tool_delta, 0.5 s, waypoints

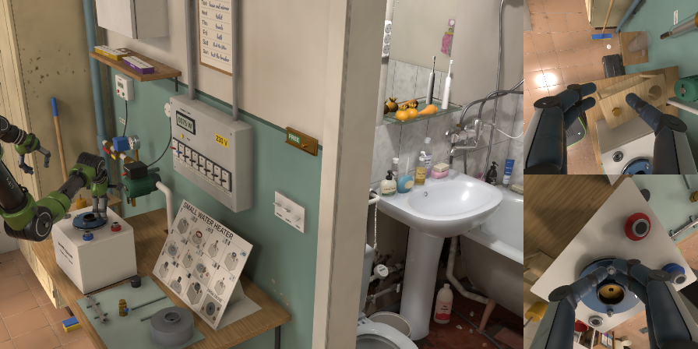R -563 969 1853, 0 100 0, 0 0 -100, 8, tips 0 -13 145, 12 12 146, -12 12 146. L -866 886 2089, 11 94 33, 91 -22 35, 42, tips 0 30 146, 12 -28 146, -12 -29 147. Base. Camera 1207, 0 40 92, 100 -1 0

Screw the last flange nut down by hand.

R499499499500500497505t500497501i500502501m500502501 L501500500500500500501t500500499i500500500m500500500 B500500500
